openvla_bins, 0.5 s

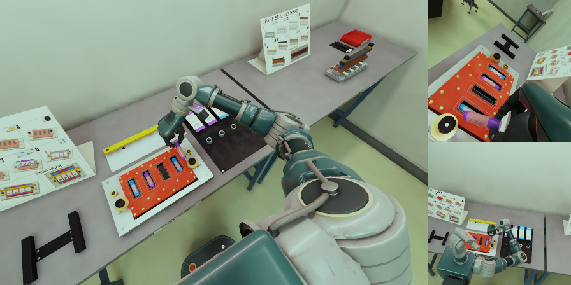R -146 3 644, 2 58 82, -82 48 -32, 6, tips 15 31 124, 16 58 125, 7 45 63, -10 42 56, -22 42 51. Base. Head -30 56. Camera 1541, 0 -56 -83

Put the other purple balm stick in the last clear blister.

73 176 132 90 150 113 0 128 128 128 128 128 128 128 128 128 128 128 128 128 128 128 128 128 128 128 128
